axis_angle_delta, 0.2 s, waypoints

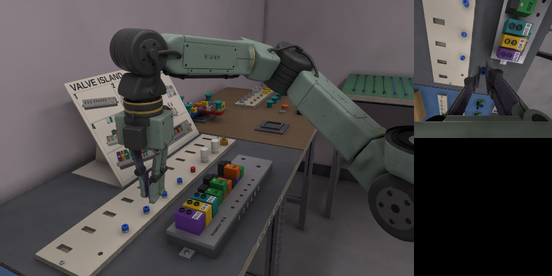R 655 149 125, 1 0 -100, -98 -18 -1, 11. Base. Camera 333 535 425, 43 -82 -38, -89 -46 -2

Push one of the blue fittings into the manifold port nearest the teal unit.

position: -3.1 -3.8 0.8; rotation: -0.33 0.95 0.00 0.7; gripper: 0.0
